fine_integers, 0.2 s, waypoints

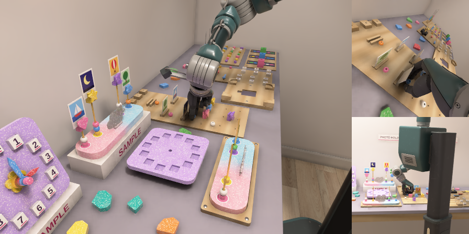R 447 -285 844, 7 -3 -100, -40 -91 0, 20, tips 15 29 124, 24 63 126, 7 64 126, -10 40 66, -21 39 60. Base. Camera 669 381 1255, -20 -83 -52, -97 23 1
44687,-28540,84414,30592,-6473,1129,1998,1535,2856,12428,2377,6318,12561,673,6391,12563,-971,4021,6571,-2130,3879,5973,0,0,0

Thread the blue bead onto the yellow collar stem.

44692,-28541,84421,30596,-6469,1128,1091,1532,3195,12499,2377,5718,12561,673,5791,12563,-975,4007,6539,-2083,3870,5979,-2,-4,0
